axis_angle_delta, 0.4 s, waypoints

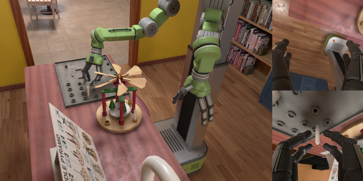R 600 -65 99, 33 38 -86, -75 66 0, 26, tips 19 -21 146, 18 21 147, -18 21 147, -18 -21 147. L 334 498 279, 0 1 -100, 27 -96 -1, 126, tips 18 74 147, 18 -74 147, -18 -74 147, -18 74 147. Base. Camera 810 1034 879, -32 -72 -61, -93 38 4

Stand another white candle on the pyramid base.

right position: 1.7 1.7 -4.2; rotation: -0.17 -0.42 -0.89 0.5; thumb: 0.0 0.0 0.0; index: 0.0 0.0 0.0; middle: 0.0 0.0 0.0; ring: 0.0 -0.1 0.1
left position: 0.0 0.0 0.0; rotation: -0.98 -0.14 -0.11 0.1
base: 0.0 0.0 0.0
